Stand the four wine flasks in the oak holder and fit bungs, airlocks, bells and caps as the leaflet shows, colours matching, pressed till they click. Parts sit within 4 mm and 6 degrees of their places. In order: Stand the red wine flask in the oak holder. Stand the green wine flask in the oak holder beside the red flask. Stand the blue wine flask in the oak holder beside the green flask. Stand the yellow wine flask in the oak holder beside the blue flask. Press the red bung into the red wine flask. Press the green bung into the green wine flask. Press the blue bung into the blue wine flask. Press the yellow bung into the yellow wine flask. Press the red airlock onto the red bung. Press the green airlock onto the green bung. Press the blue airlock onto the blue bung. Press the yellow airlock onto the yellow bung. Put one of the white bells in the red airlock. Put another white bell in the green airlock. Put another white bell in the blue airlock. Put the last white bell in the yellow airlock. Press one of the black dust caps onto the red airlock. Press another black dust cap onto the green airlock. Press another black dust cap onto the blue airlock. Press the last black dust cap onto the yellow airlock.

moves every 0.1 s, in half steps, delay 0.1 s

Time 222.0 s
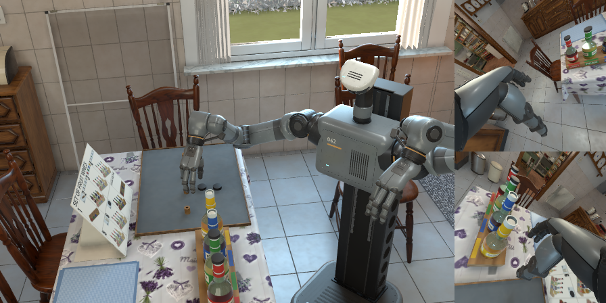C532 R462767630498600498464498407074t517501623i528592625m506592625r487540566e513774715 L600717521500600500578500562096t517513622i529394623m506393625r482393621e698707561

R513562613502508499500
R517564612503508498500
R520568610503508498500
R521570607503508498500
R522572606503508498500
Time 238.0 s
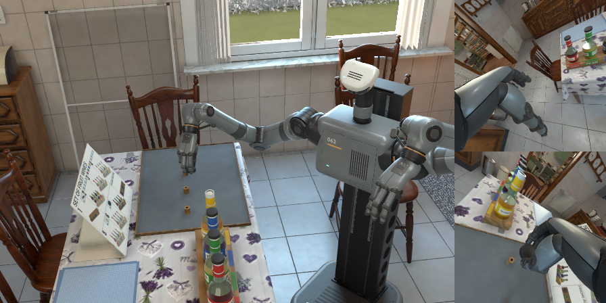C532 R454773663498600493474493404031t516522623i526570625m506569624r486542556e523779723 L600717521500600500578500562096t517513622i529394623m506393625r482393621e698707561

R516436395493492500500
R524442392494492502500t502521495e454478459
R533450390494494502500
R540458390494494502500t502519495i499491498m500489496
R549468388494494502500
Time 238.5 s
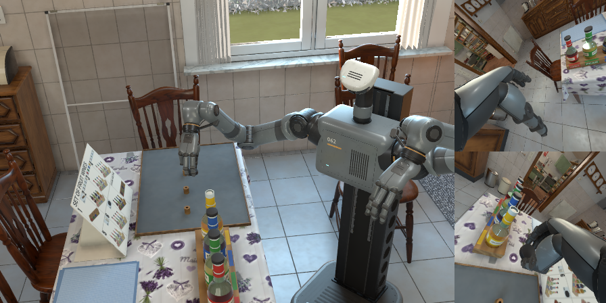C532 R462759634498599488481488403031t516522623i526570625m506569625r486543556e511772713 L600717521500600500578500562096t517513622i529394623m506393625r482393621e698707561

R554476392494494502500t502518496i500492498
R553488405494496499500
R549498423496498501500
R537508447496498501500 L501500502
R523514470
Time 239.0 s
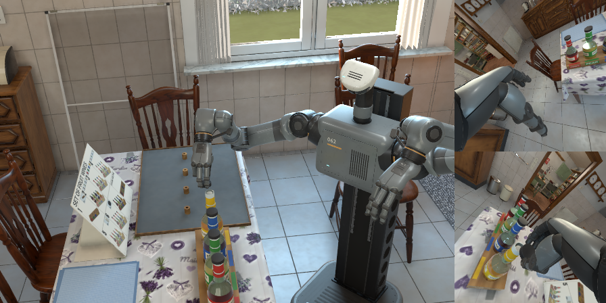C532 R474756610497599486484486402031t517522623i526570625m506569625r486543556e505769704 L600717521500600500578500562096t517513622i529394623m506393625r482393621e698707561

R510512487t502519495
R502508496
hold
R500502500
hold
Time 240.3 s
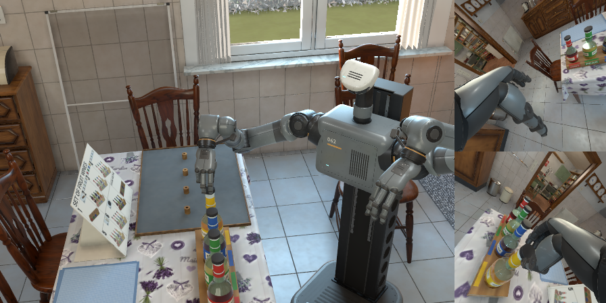C532 R476760609498599484484484403031t516522623i526570625m506569625r486543556e507771705 L600717521500600500578500562096t517513622i529394623m506393625r482393621e698706561

R502502493
R502502493507500502500
R501504494514500505500
R501506494518500507500
R502508496519500506500
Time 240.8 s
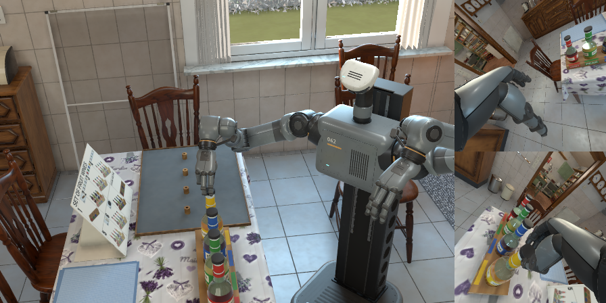C532 R476761608496600491484490402031t516522623i526570625m506569625r486543556e504768703 L600717521500600500578500562096t517513622i529394623m506393625r482393621e698706561

R502504496512500503500
R502502499506500501500
R500500500
hold
hold
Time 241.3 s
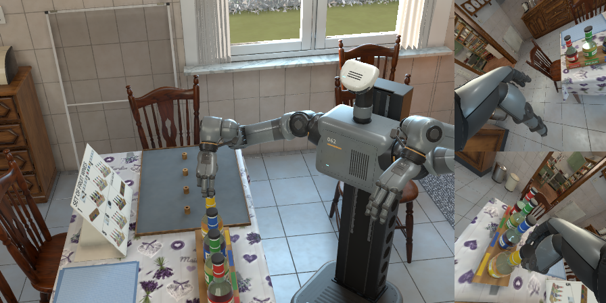C532 R476762608494600499485498401031t516522623i526570625m506569625r486543556e502765702 L600717521500600500578500562096t517513622i529394623m506393625r482393621e698706561

R500512500t503524494i499490498m500486495
R501522502t504533489i499485496m500481492
R501528502t504535488i499484496
R500530500t505536487i499483495m500479491
R497530500i498482494m500481492
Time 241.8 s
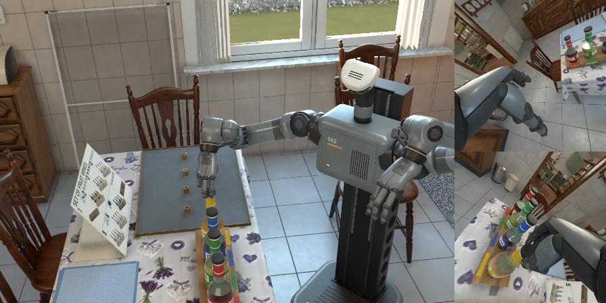C532 R476763608493600498484497401030t516523623i525568624m506569624r486543556e503766703 L601717521500600500578500562096t517513622i529394623m506393625r482393621e698706562

hold
R497516500503498498500
R498506501
R498504501
hold
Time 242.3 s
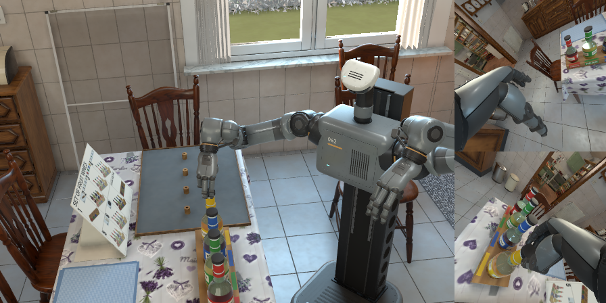C532 R476763608494600499485498401029t516522623i525568624m506569624r486543556e503766703 L601717521500600500578500562096t517513622i529394623m506393625r482393621e698707561

hold
hold
R500502500t503528492i499487497m500486496
R500498500t501510498i500495499m500495499
Rt500499500i500501500m500501500
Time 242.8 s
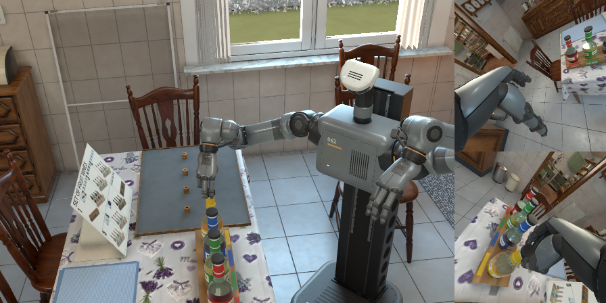C532 R476763608494600499485498401030t516522623i525568624m506569624r486543556e503766703 L600717521500600500578500562096t517513622i529394623m506393625r482393621e698707561

Rt500499500
R503498500t500499500i500501500m500501500
R501494502t500499500i500502500m500502500
R500476500t501495500i501505500m500505500r500499502
R498458501t501491500i501513500m500512500r500499505
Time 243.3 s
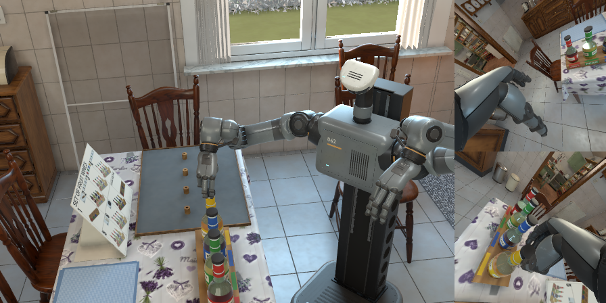C532 R476762608494600499485498401036t516519624i526571625m506572625r486543556e502764702 L600717521500600500578500562096t517513622i529394623m506393625r482393621e698707561

R499444508500500497500t501487500i501516500m500516500r500499505
R494438519501500494500t500486500i502517500m500517500r500499505
R487448542t500484500i501514500m500516500r500499505
R483462563502500496500t500484499i502516500m500516500r500499504
R477478580501500494500t500486498i501513499m500514500r500499503
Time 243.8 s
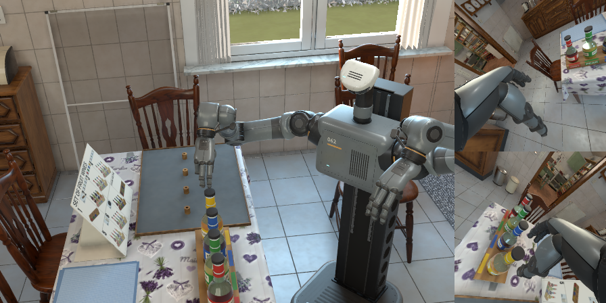C532 R474747614497600499485499401081t517498624i528595625m506596625r487541565e500759702 L600717521500600500578500562096t517513622i529394623m506393625r482393621e698706561

R475490584501500494500e517500542
R479498568502500496500i500503499e518492547
R486500548e514492535
R495500524e506500511
R498500507502500499500e501500502
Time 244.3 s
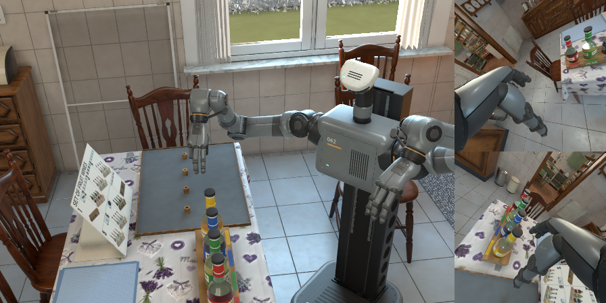C532 R470745632500600500485500401096t516487622i529606623m506607625r487540567e504759711 L600717521500600500578500562096t517513622i529394623m506393625r482393621e698707561

hold
hold
hold
hold
hold
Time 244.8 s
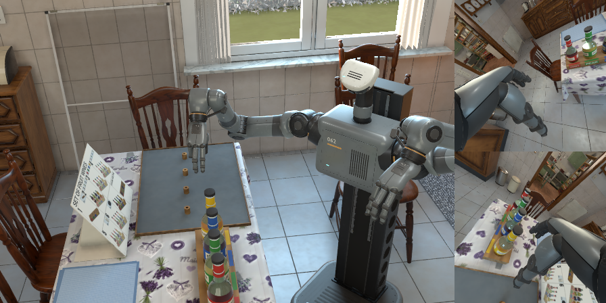C532 R470745632500600500485500401096t516487622i529606623m506607625r487540567e504758711 L600717521500600500578500562096t517513622i529394623m506393625r482393621e698706562

hold
hold
hold
hold
hold
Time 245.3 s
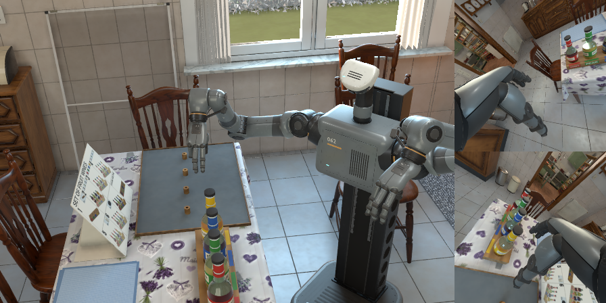C532 R470745632500600500485500401096t516487622i529606623m506607625r487540567e504758711 L600717521500600500578500562096t517513622i529394623m506393625r482393621e698706562

done
